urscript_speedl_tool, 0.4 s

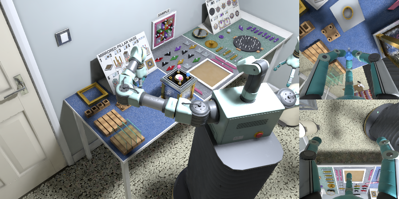R 829 1074 1206, 0 100 0, -98 0 -21, 142, tips 0 -82 147, 71 41 147, -71 41 147. L -58 1160 1213, -1 100 1, 73 0 68, 19, tips 0 17 146, 16 -9 146, -15 -9 146. Base. Camera 1329, 0 73 68, 100 -1 0

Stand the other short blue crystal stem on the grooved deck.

speedl(in_tool([0.000, -0.001, 0.000, 0.00, 0.00, 0.00]), a=5) # right
rq_move(0) # right
set_thumb([0.000, 0.000, 0.000]) # right
set_index([0.000, 0.000, 0.000]) # right
set_middle([0.000, 0.000, 0.000]) # right
speedl(in_tool([-0.087, 0.162, -0.132, 0.00, -0.02, -0.05]), a=5) # left
rq_move(248) # left
set_thumb([0.000, 0.000, 0.000]) # left
set_index([0.000, 0.000, 0.000]) # left
set_middle([0.000, 0.000, 0.000]) # left
set_base([0.000, 0.000, 0.000])
